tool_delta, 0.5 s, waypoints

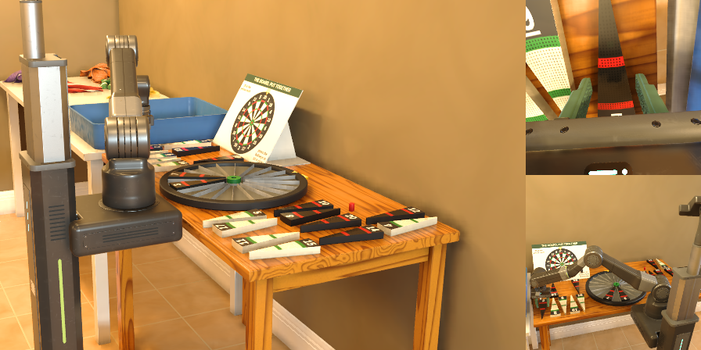R -432 673 2700, 0 100 0, -38 0 93, 55. Base. Camera 700, 1 28 96, 100 -2 0

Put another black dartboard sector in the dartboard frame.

R500500500500500498475 B500499500
